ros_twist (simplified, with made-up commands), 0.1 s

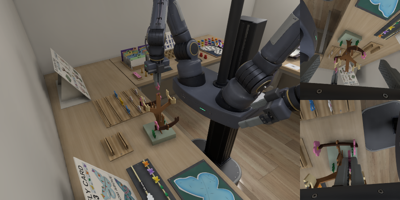R 327 -118 244, 0 0 -100, -98 17 0, 4. L 282 328 314, 18 -66 -73, 97 26 0, 110. Base. Camera 816 547 731, -45 -68 -58, -82 57 -4

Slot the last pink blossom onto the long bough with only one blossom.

right_twist: {linear: {x: 0.034, y: 0.242, z: 0.028}, angular: {x: -0.07, y: 0.01, z: -0.13}}
right_gripper: {position: 0.000}
left_twist: {linear: {x: 0.000, y: 0.000, z: 0.000}, angular: {x: 0.00, y: 0.00, z: 0.00}}
left_gripper: {position: 0.110}
cmd_vel: {linear: {x: 0.000, y: 0.000}, angular: {z: 0.00}}
